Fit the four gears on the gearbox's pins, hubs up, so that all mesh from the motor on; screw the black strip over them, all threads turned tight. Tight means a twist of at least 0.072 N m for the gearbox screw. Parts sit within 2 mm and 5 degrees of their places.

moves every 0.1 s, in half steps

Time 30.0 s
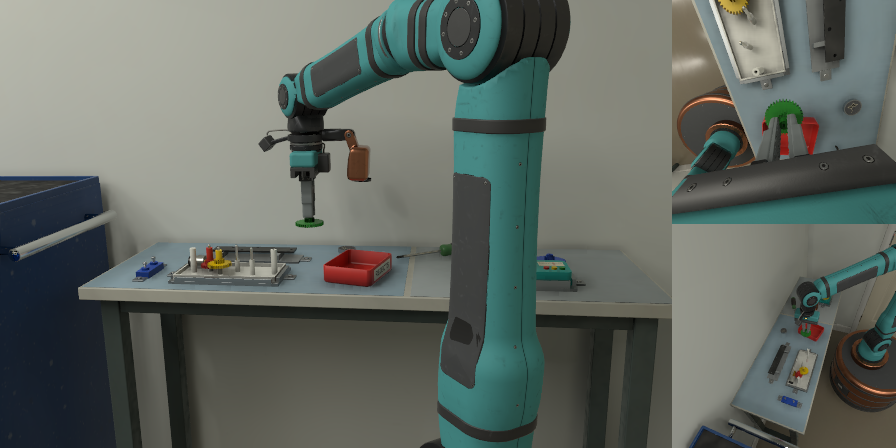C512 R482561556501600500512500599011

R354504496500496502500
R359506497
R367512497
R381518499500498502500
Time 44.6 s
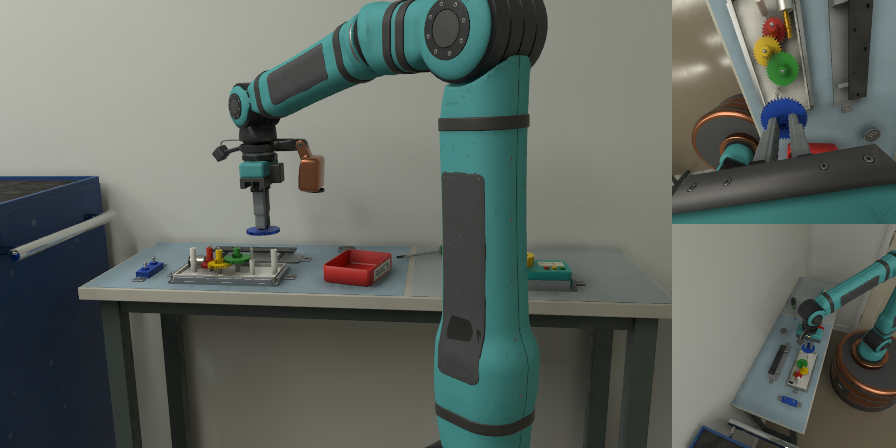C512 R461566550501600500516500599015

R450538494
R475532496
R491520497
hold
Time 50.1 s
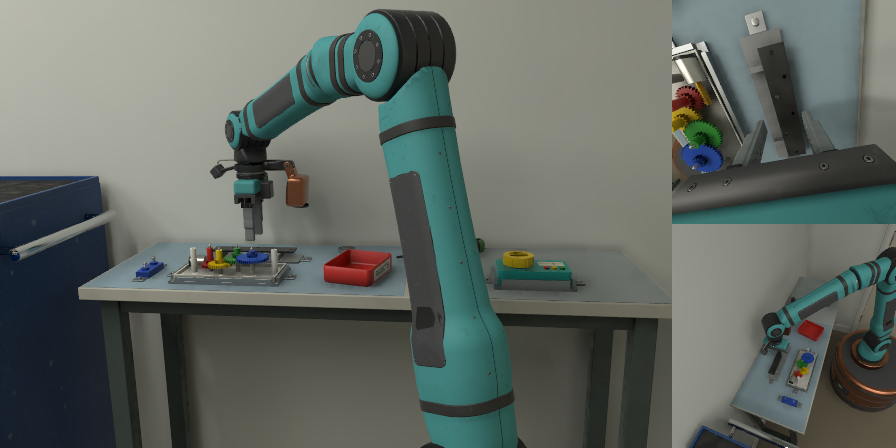C512 R453580588500600500516500599050

R501536506
hold
hold
hold
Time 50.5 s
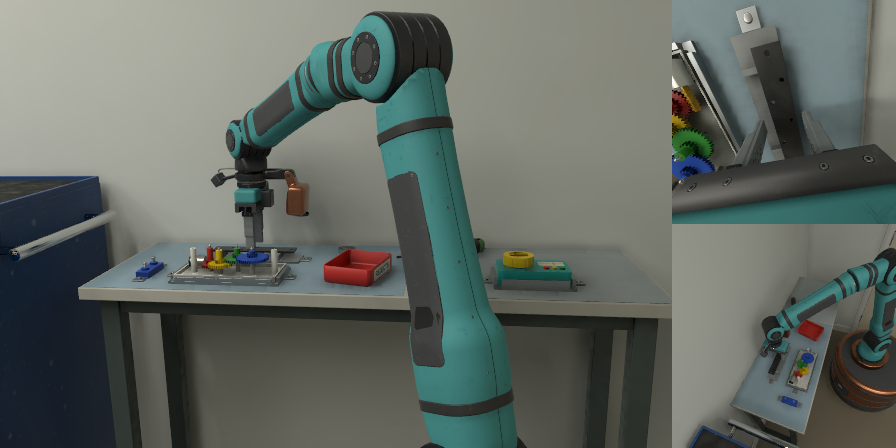C512 R453584589500600500516500599050

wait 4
R500506498
R500516500
R500520500
R500518500
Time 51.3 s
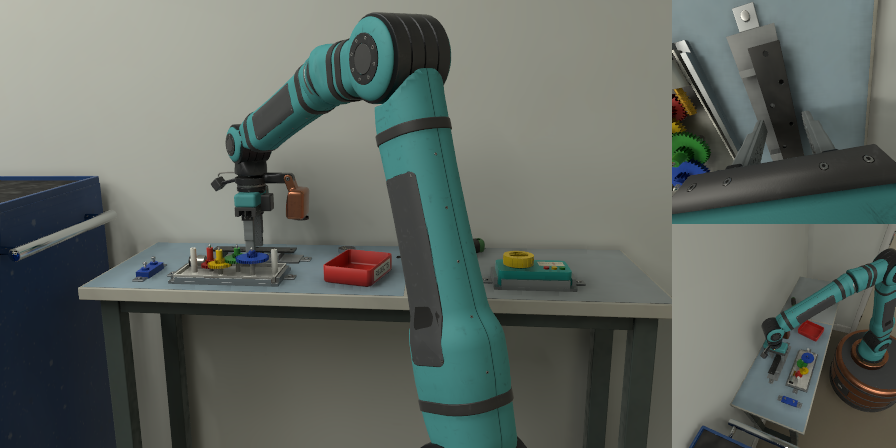C512 R453587589500600500516500599050

hold
hold
hold
R502498498500498500460
R502498498500498500460
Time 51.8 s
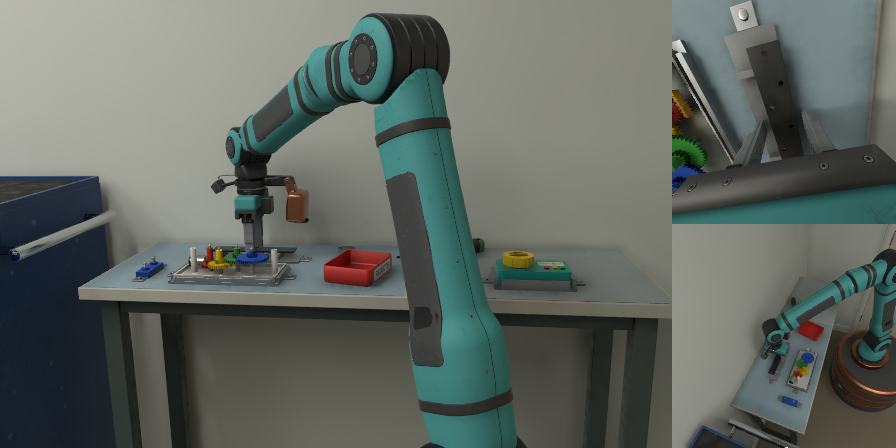C512 R453588589500600500516500599050

R502498498500500500460
R502496498500500500467
hold
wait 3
R502482498
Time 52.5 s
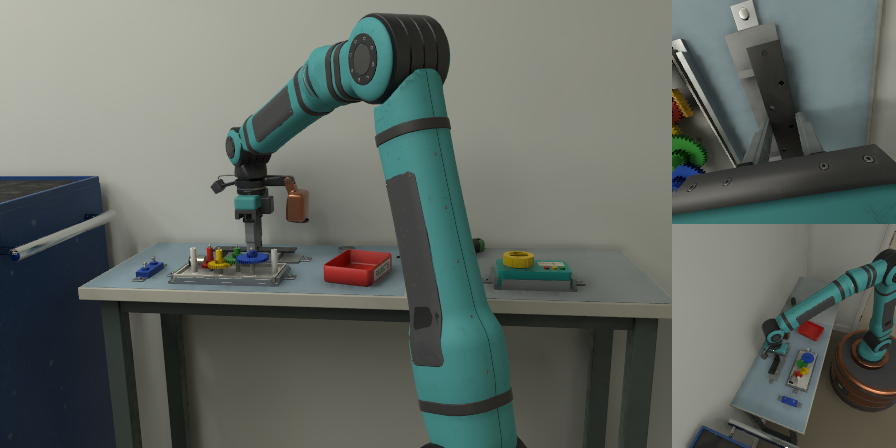C512 R453588589500600500516500599033

R502466498
R500440490
R497420478
R492416447
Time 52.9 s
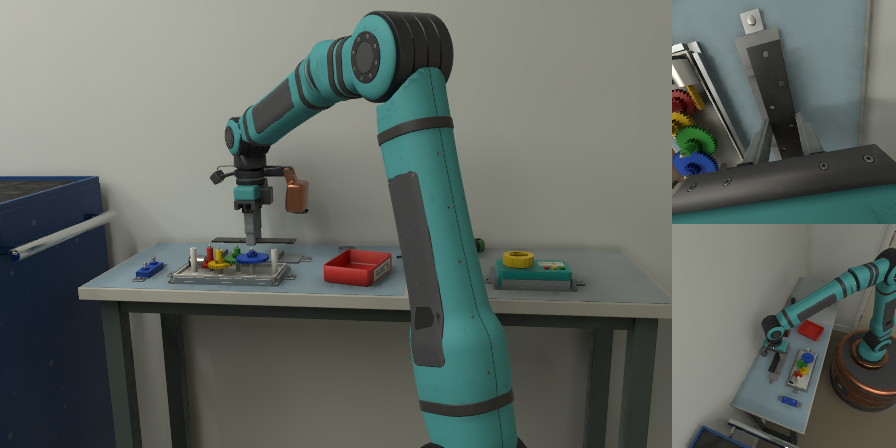C512 R453581588500600500516500599033

R487424417
R484446389
R482468375
R483488377
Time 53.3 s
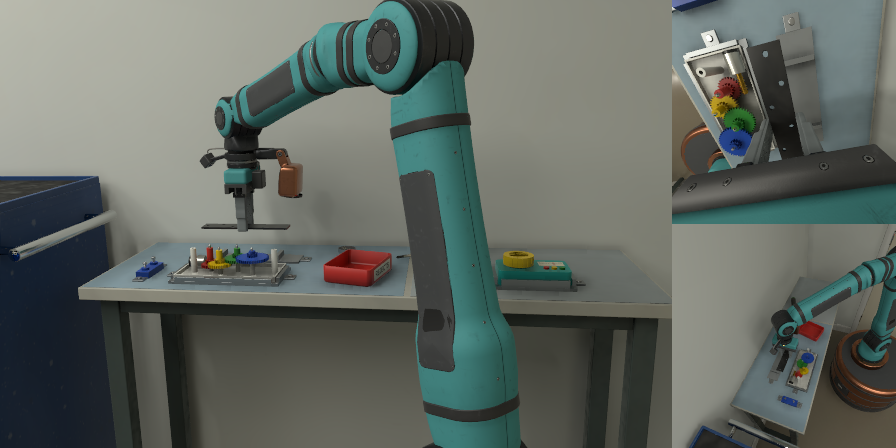C512 R450571574500600500516500599033

R484498387
R487506405
R490512423
R494516448500500500500
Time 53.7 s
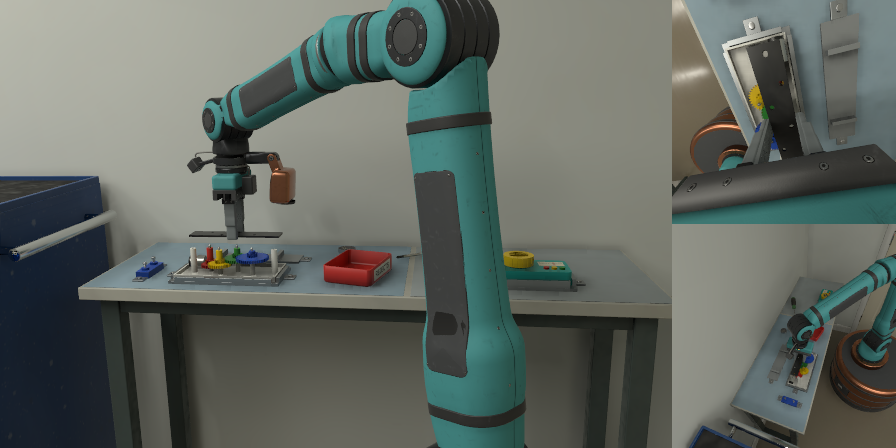C512 R448572558500600500516500599033

R495516470
R498510486
R501504494
hold
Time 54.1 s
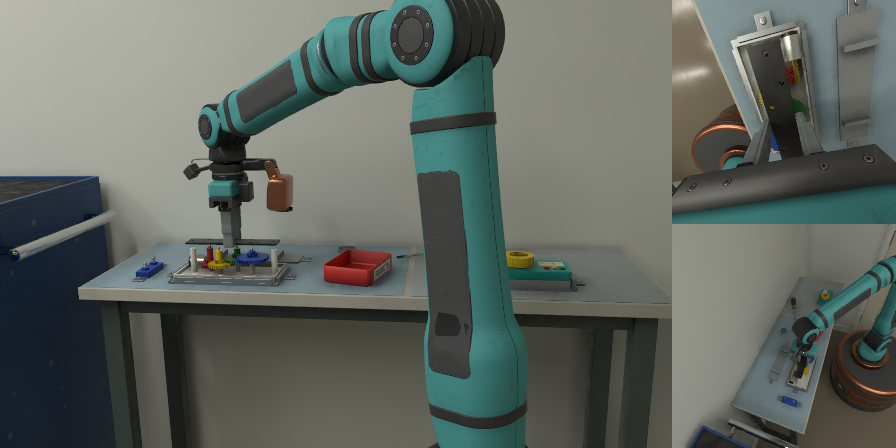C512 R447574554500600500516500599033

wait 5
R502498498
R501500496
R501502496
R501504496
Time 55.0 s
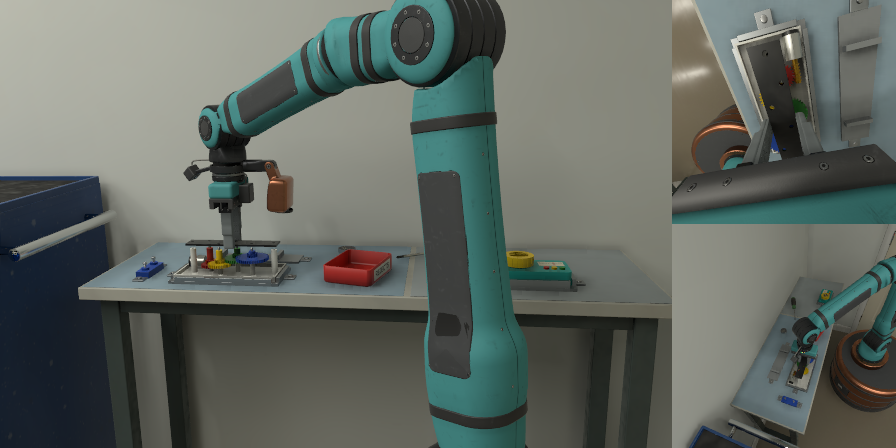C512 R447575554500600500516500599033

R502506498
R502508498
R502508498
R502508498
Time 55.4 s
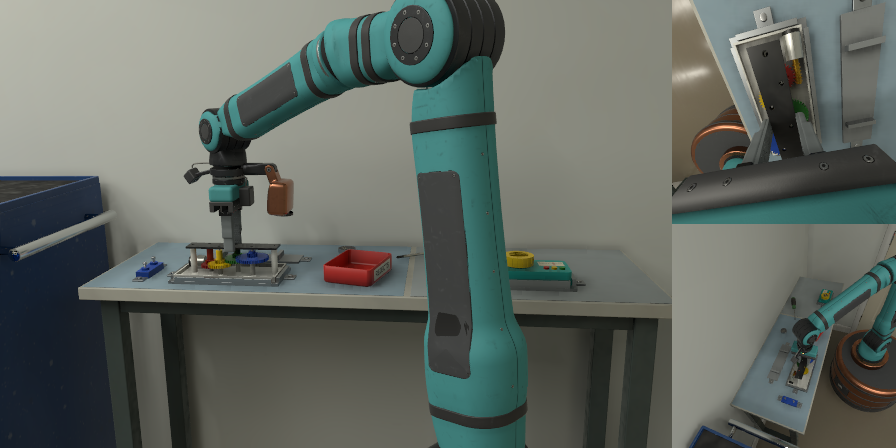C512 R447577554500600500516500599033

R502506498
hold
hold
hold
R502498498500500500513
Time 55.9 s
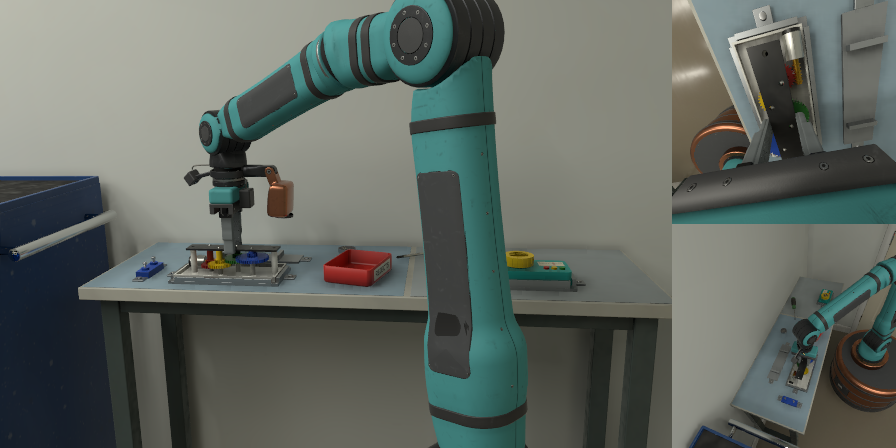C512 R447577554500600500516500599033

hold
hold
hold
R498490500
R492476499
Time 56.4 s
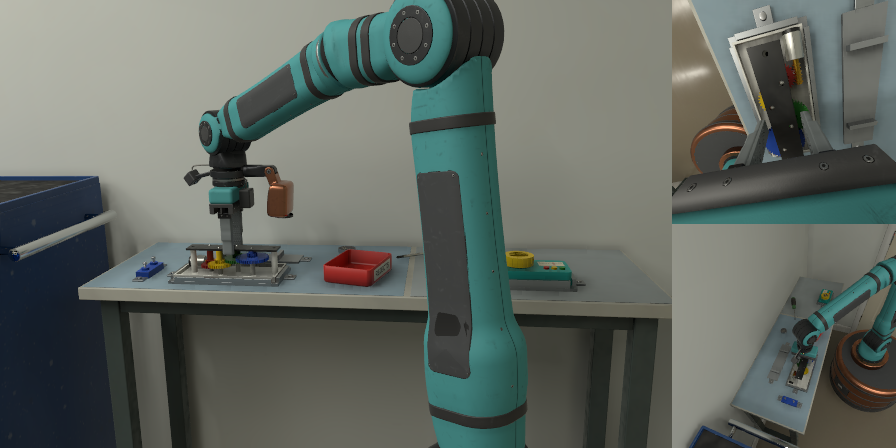C512 R447577554500600500516500599046

R480466501500496500475
R464464502500490500500
R456472503500478500500
R458480504500466500500
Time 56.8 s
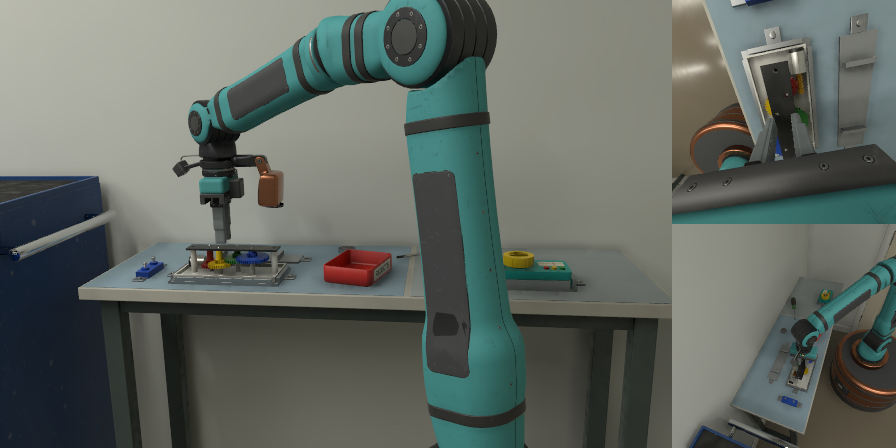C512 R441572554500600500509500600021

R466488502500456500500
R472490502500450500500
R472492500500448502500
R470494502500448502500
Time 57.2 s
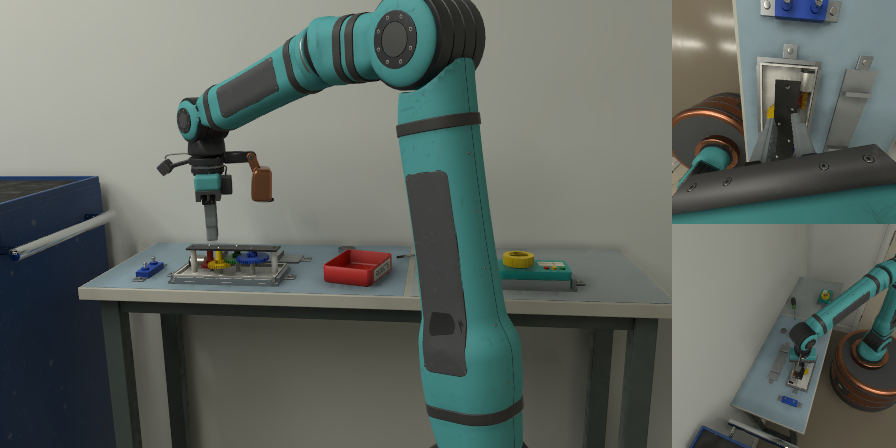C512 R436571555500600500482500598021

R467494501500448502500
R467494501500448500500
R466496502500448500500
R465496502500448500500
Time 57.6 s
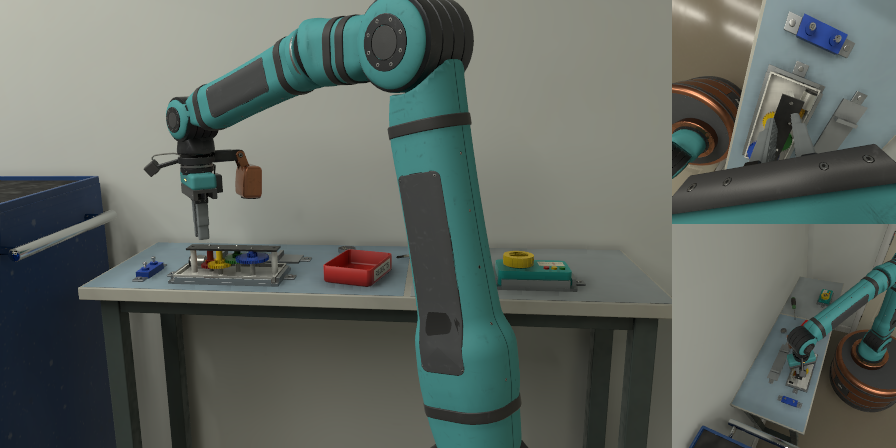C512 R431571556500600500455500589021

R462496502500448500500
R461496501500448500500
R458496502502448501500
R459496504502448501500
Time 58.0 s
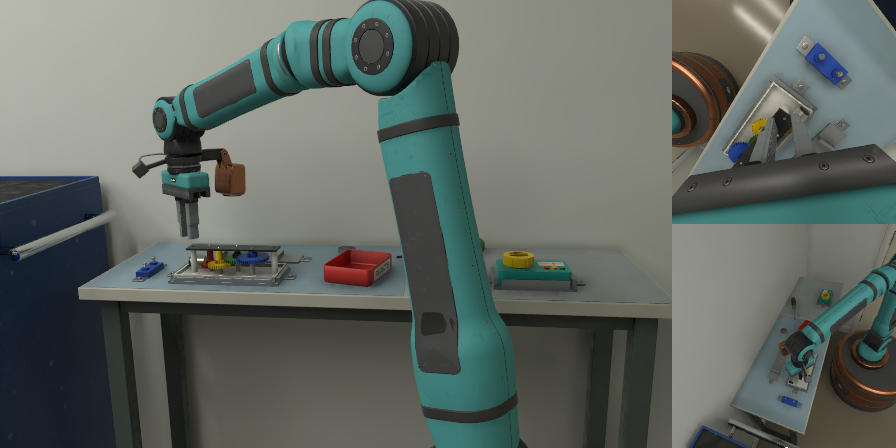C512 R424570556500600500432500573021

R459498504502448501500
R460500503500448500500
R460498503500448500500
R464498502500448500500
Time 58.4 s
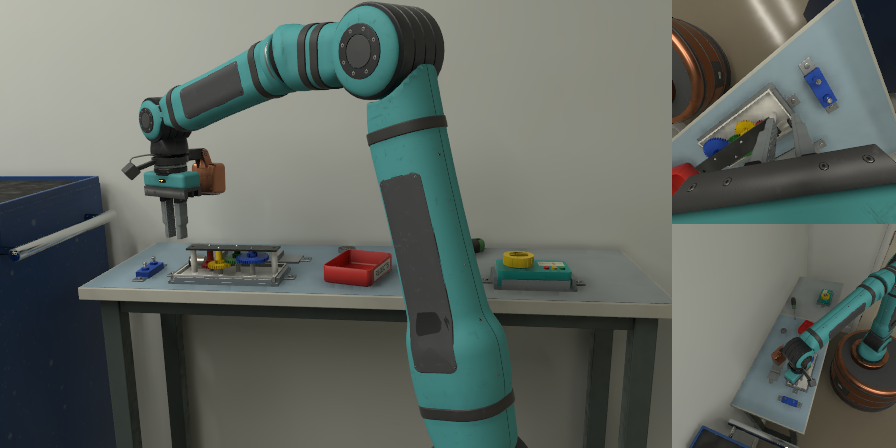C512 R418571557501600500414500550021

R466500502500448500500
R467502502500448500500
R468502501501448502500
R468504501501446502500
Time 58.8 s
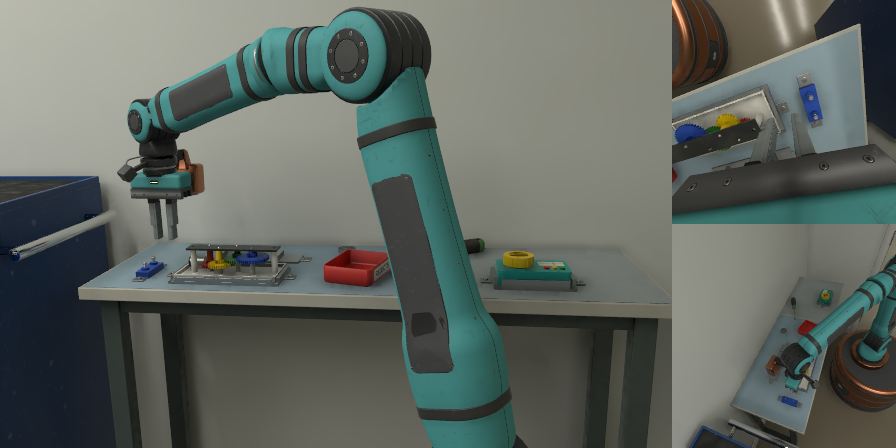C512 R412571558500600500403500524021

R471504502501448502500
R474504501500448500500
R470508502500452500500
R464514502500460500500
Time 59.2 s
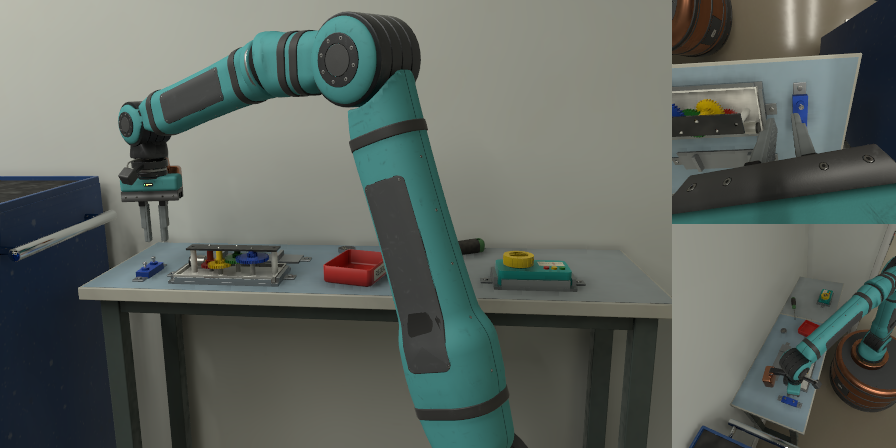C512 R407573558500600500400500495021

R460526503500472500500
R460542503500484500500
R470546501
R482542500
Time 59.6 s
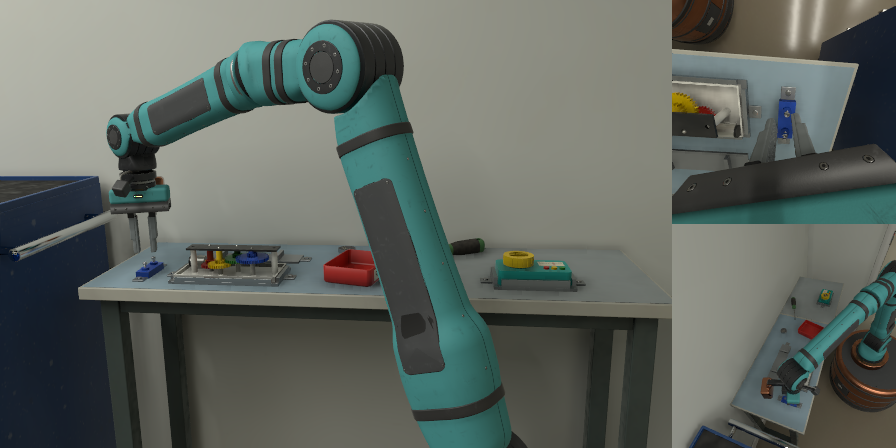C512 R401579559501600500401501486021

R494528499
hold
hold
hold
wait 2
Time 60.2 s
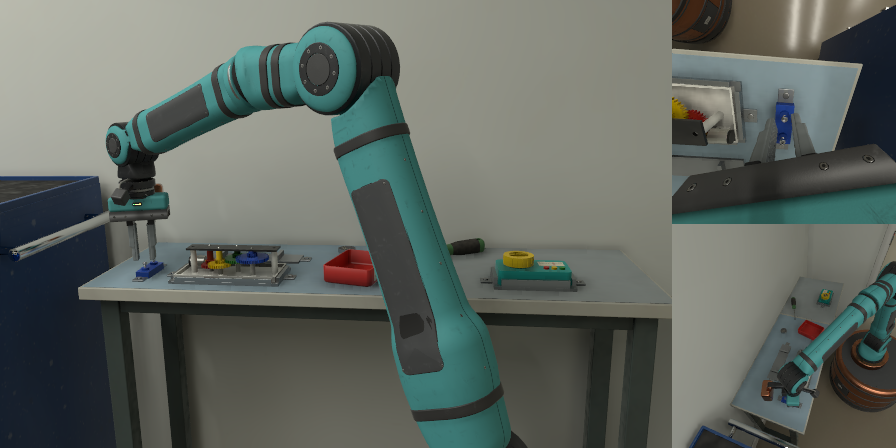C512 R401582559500600500401500486021

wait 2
R500504498
R500510498
R500512498
R500510498
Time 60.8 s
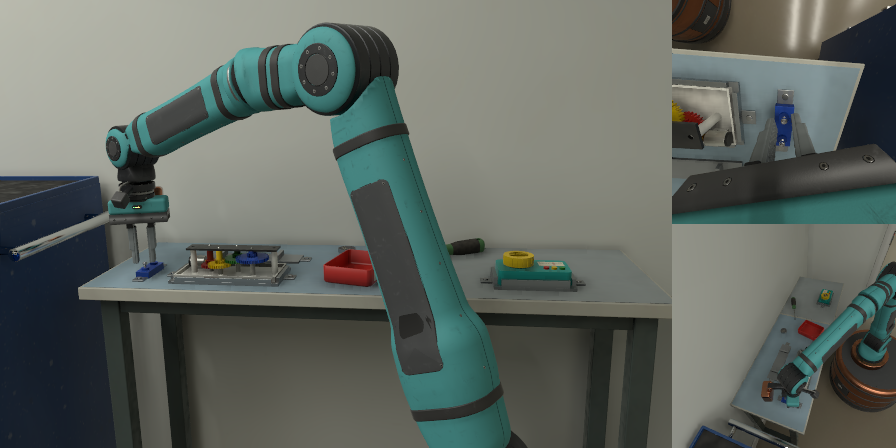C512 R401584559500600500401500486021

hold
hold
hold
R502498498500500500479
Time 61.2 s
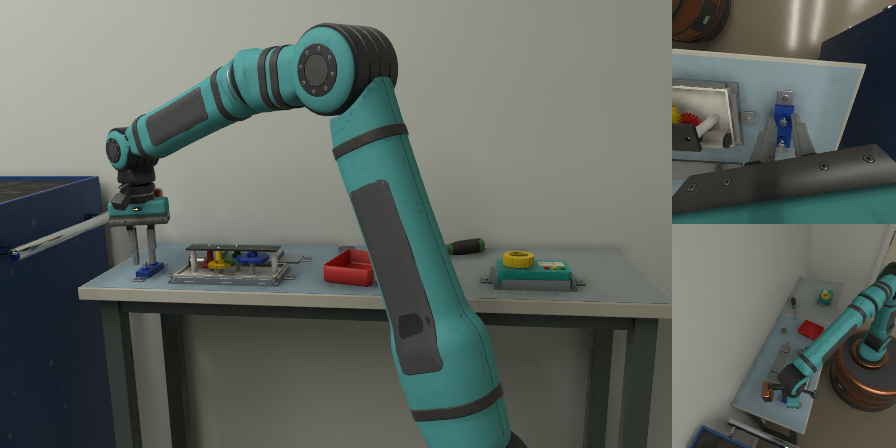C512 R401585559500600500401500486018

hold
hold
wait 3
R502482498
R504462499
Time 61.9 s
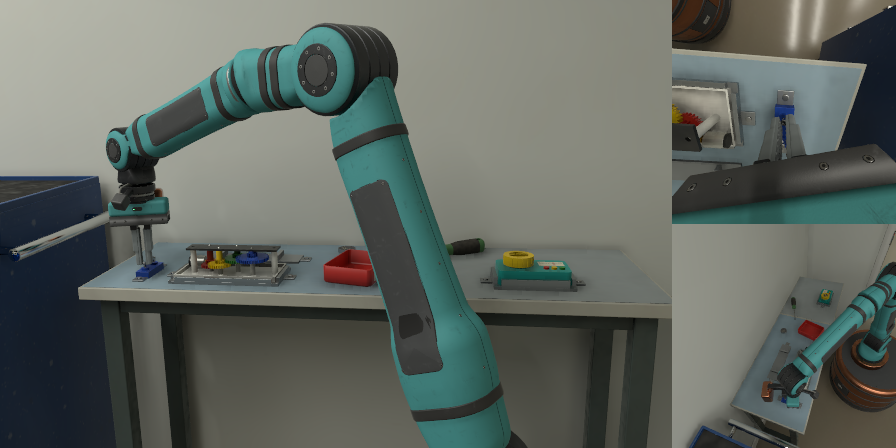C512 R401584559501600500401501486007

R513432496
R523412495500498502500
R529420496500484502500
R531442496500470500500
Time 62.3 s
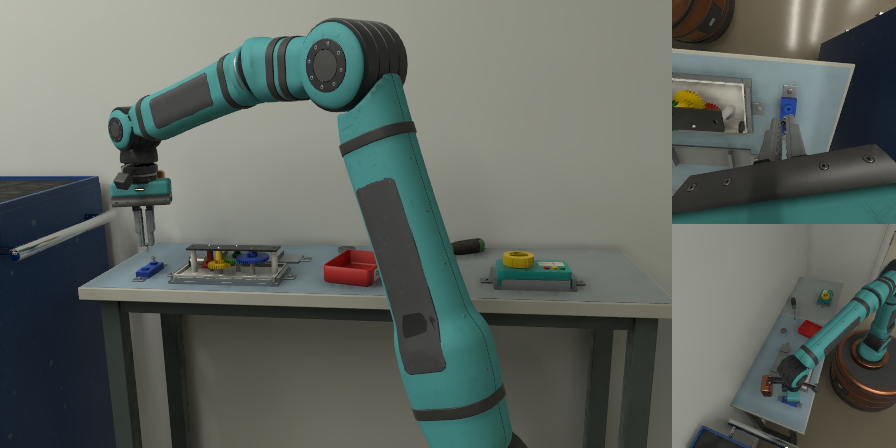C512 R403573559500600500401500484007

R529466497500458500500
R527478496500452500500
R530484496500450500500
R533488497500448500500
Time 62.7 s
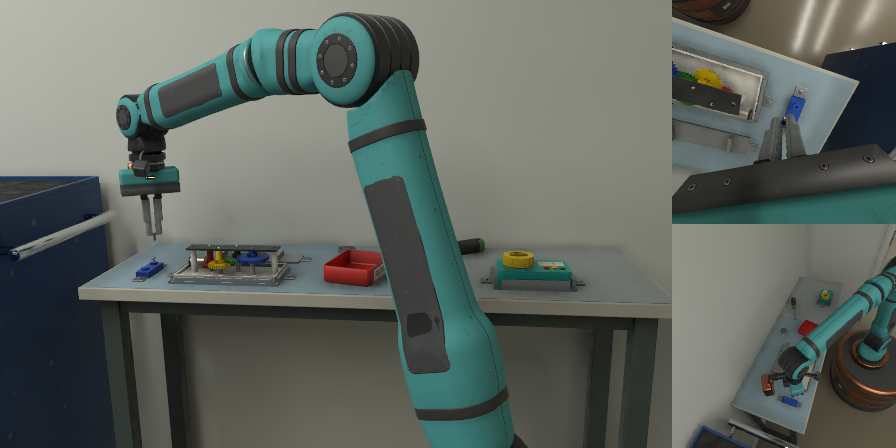C512 R407569558500600500408500461007

R536490496500448500500
R538492497500448500500
R538494495500448500500
R538496495500450500500
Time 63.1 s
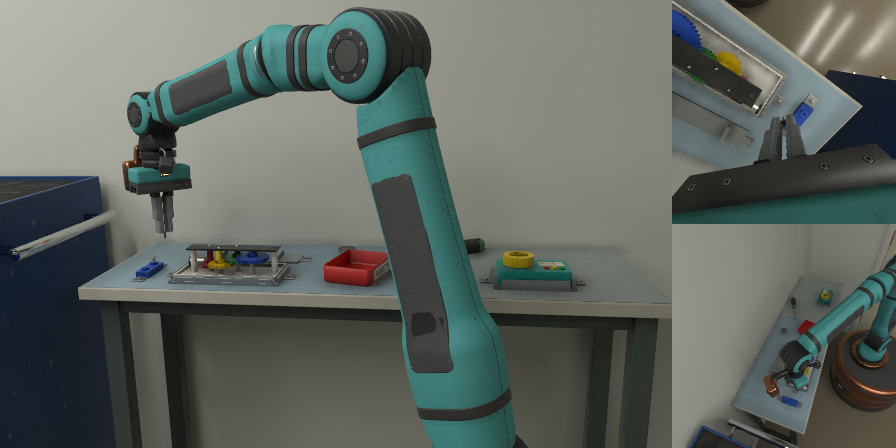C512 R413568558500600500423500436007

R538498495500450500500
R537498496500448500500
R534498496500448500500
R533500497500448500500
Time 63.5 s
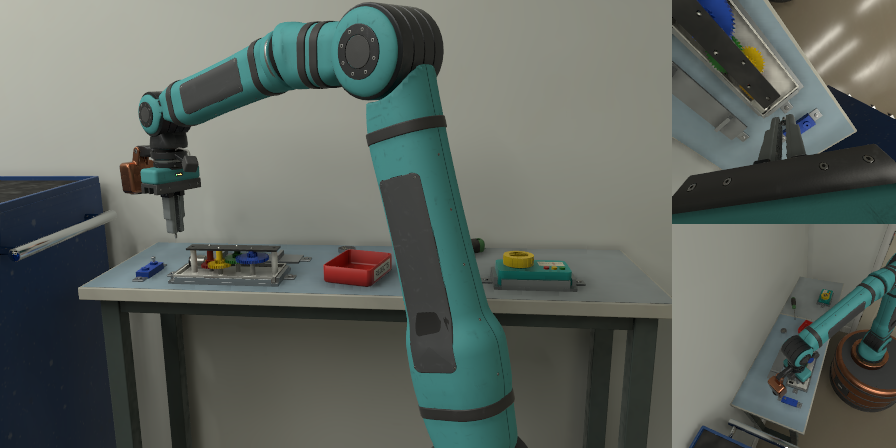C512 R419568558500600500444500417007

R528500495500452500500
R526498497500456500500
R527500496500466500500
R529504497500476500500
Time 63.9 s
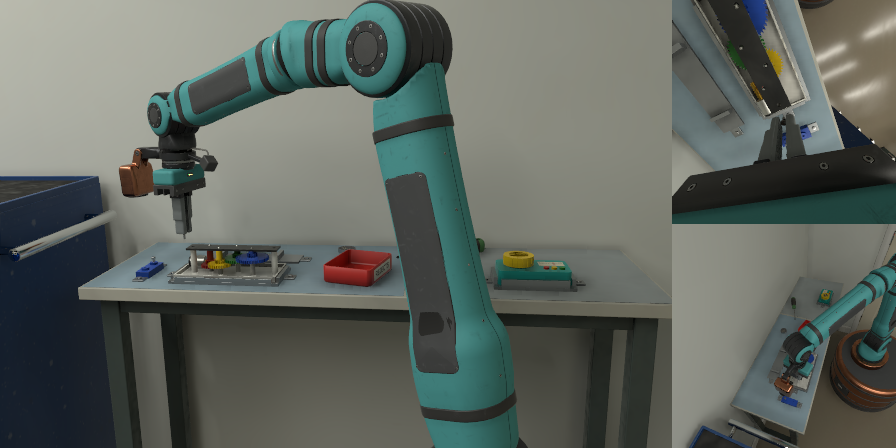C512 R423569557500600500466500406007

R527510497500486500500
R522512497
R513510496
R508506498
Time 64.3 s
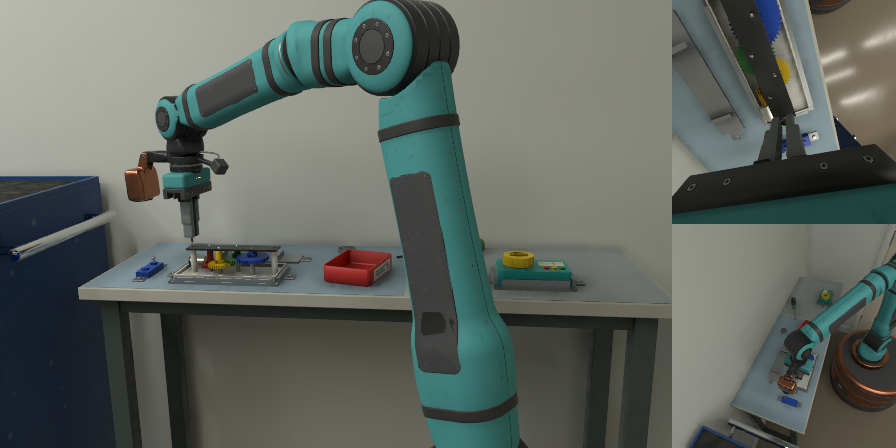C512 R426571557500600500472500404007

hold
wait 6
R501498498
R501502498
R501504498
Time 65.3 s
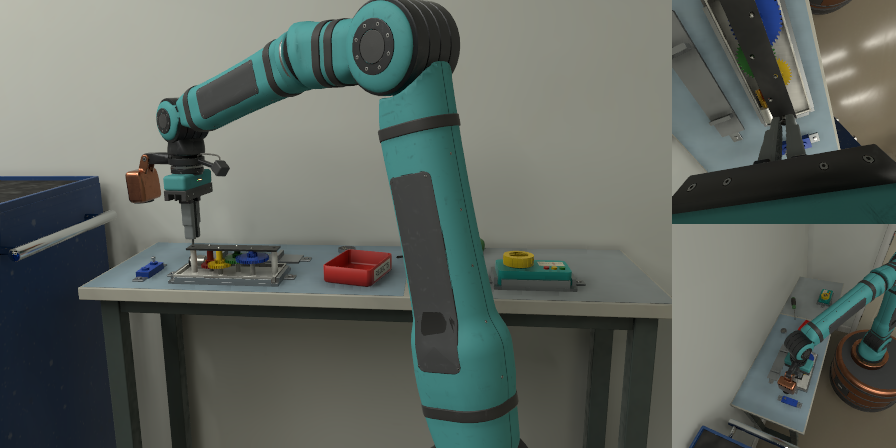C512 R426571557500600500472500404007

R501506498
R501506498
R501506498
R501506498
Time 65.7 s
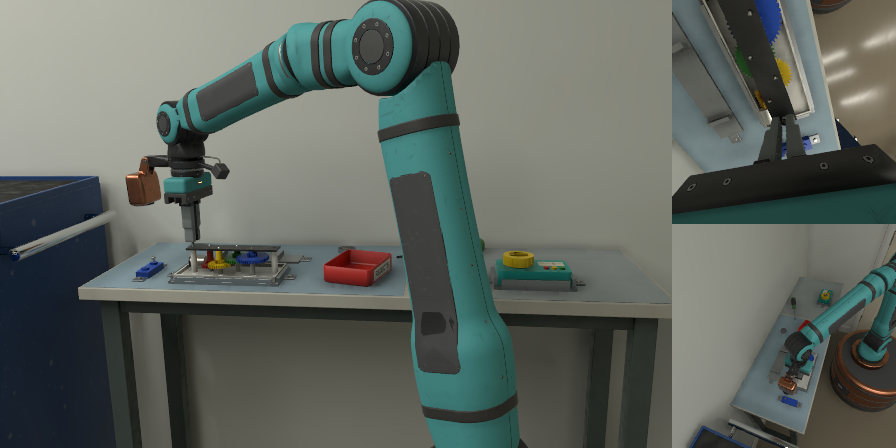C512 R426573557500600500472500404007

R501506498
R501506498
R502504499
R502502499
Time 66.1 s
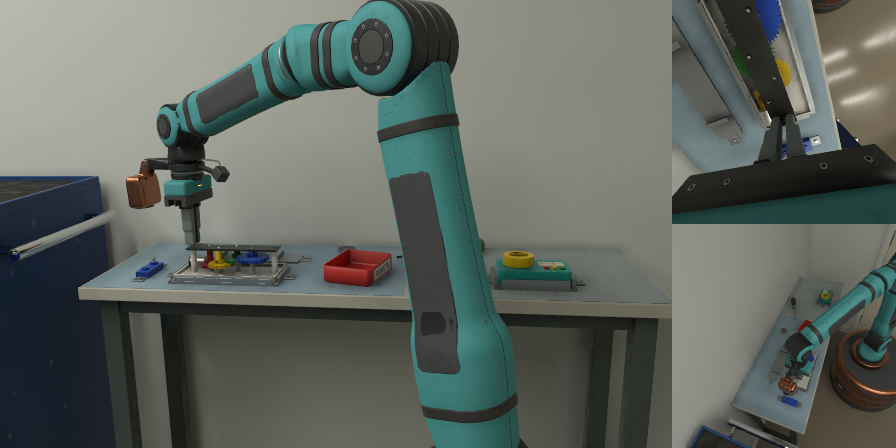C512 R426574557500600500472500404007

hold
R501498498
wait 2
R501498498500542500500
R501498498500586500500
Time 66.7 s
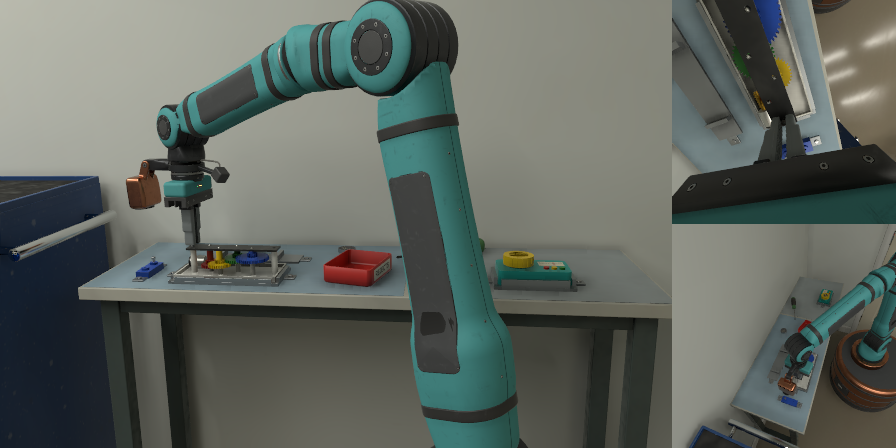C512 R426574557500600500469500405007

R501498497500622500500
R502498499500634500500
R502498499501638502500
R501498499501638501500
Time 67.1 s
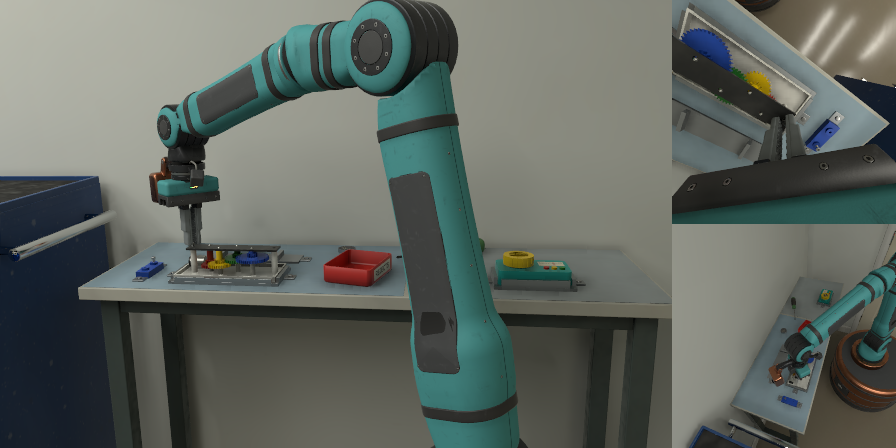C512 R426574557500600499416500446007

R501498498501640498500
R503498499501640498500
R502498498500640498500
R502498498500640500500
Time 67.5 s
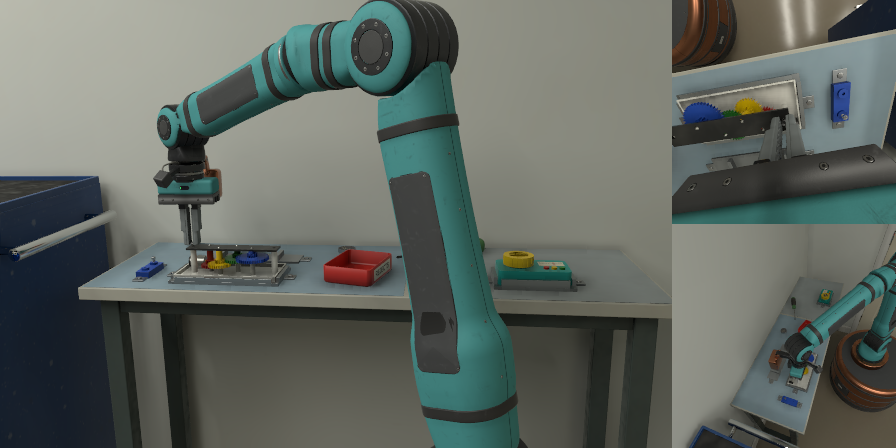C512 R426574557500600500402500520007

R504498497500640500500
R504498498500640500500
R503498498499640498500
R504498499500640497500
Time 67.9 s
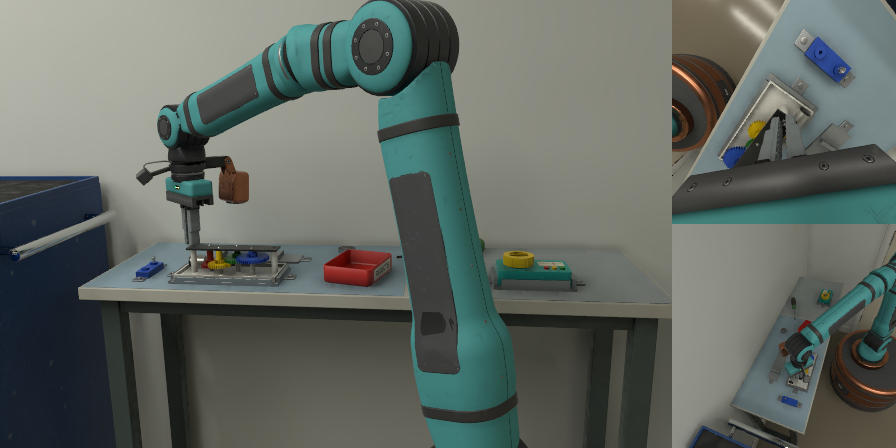C512 R426574557499600500443499582007

R504498498499640497500
R503498497501640498500
R505498497500640500500
R504498498500632500500
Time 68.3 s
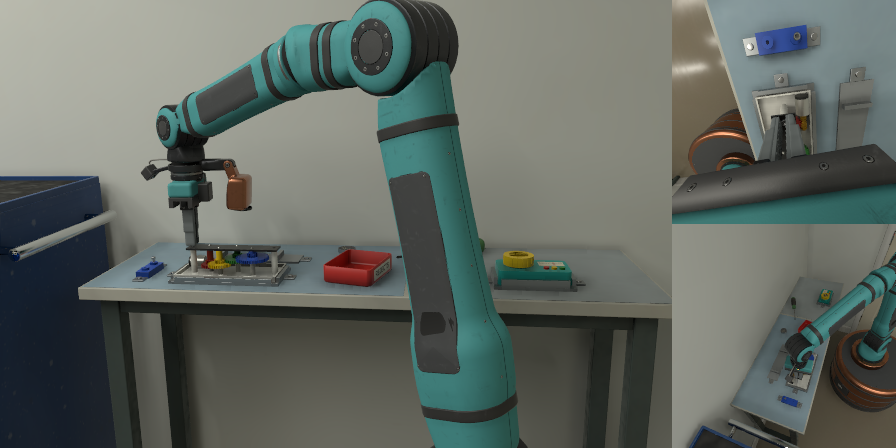C512 R426574557500600501516499599007

R504498497498596500500
R503498497497556499500
hold
hold
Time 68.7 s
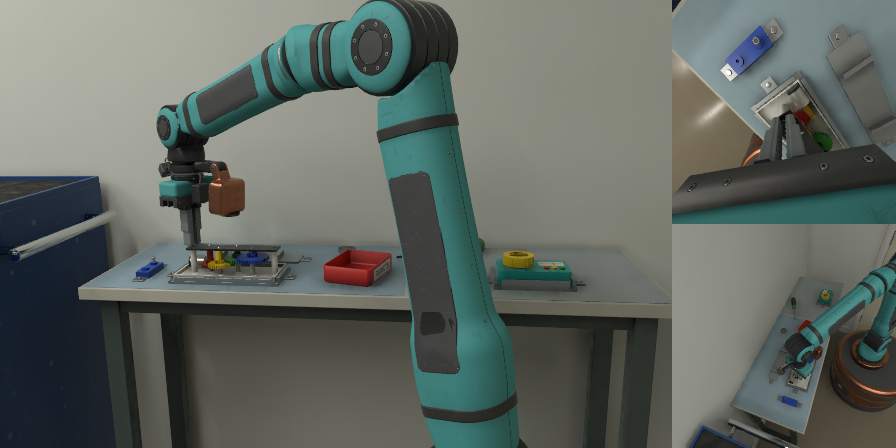C512 R426574557500600500555500583007

hold
hold
R502496499500500500500
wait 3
R501496497500498500510
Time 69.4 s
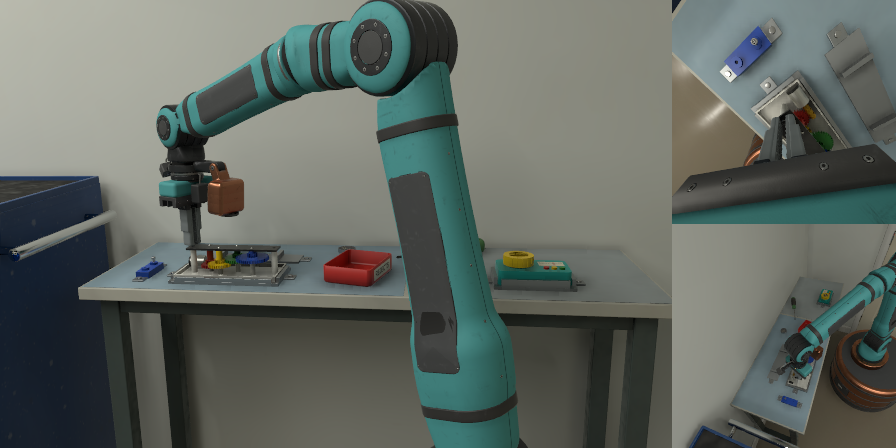C512 R426574557500600500557500583007

R501496497500498500508
R501498497
hold
R503498498500484500500
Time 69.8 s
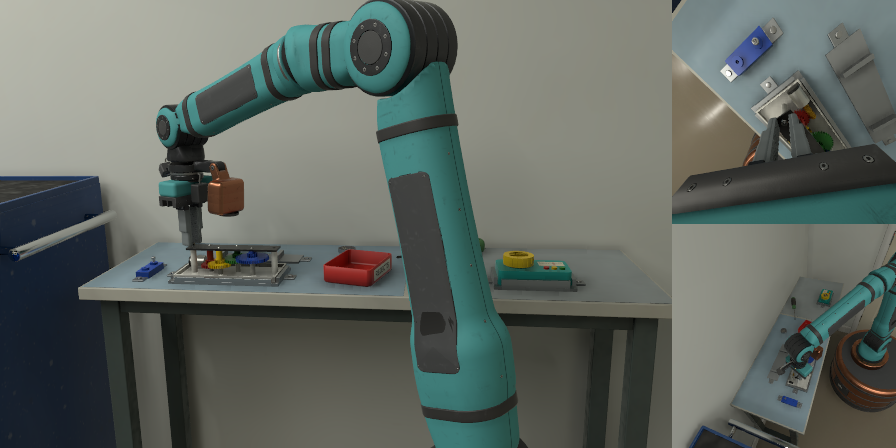C512 R426574557500600500556500583015

R503498498500444500500
R505498497500402500500
R503498498500374500500
R503498497500362500500
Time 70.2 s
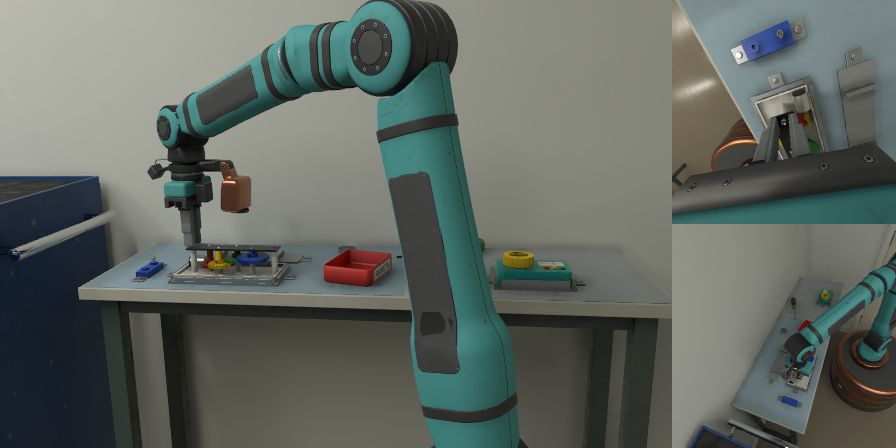C512 R426575557500600500518500598015

R502498498500358500500
R502498498502356500500
R500498498502356500500
R501498498502356501500
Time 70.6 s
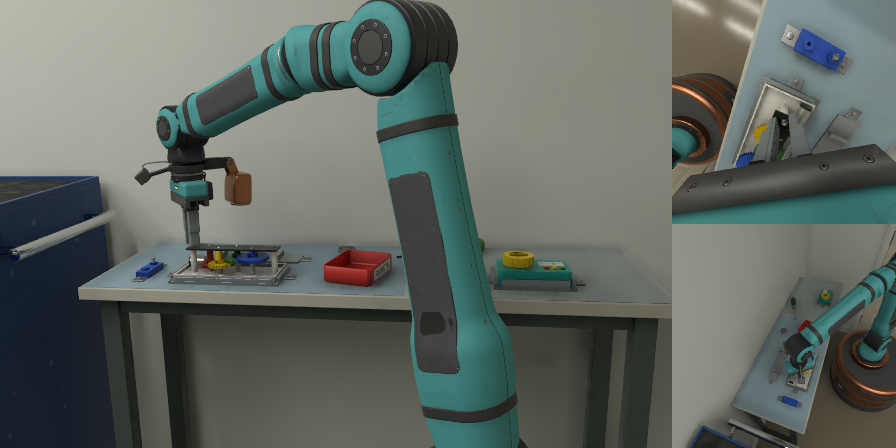C512 R426575557501600500444500583015

R501498498500356500500
R501498499500356500500
R502498499498356501500
R501496497501356502500
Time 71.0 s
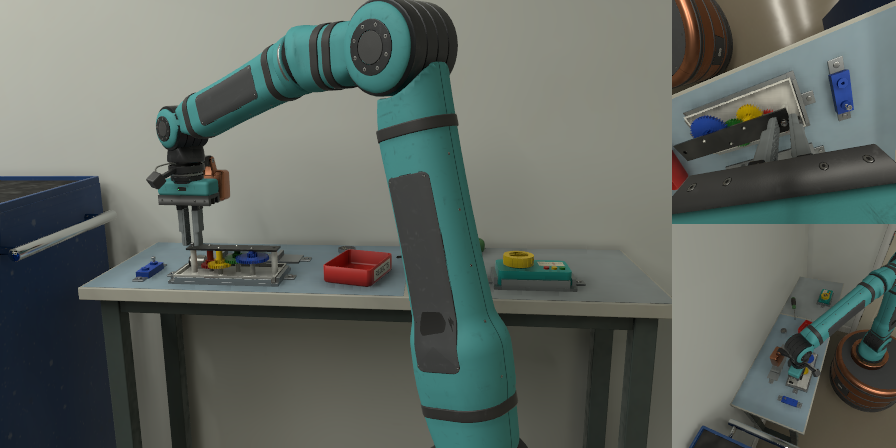C512 R426575557501600500402500518015

R502496498500356502500
R502496498500356502500
R502498498500356500500
R503498499500356500500
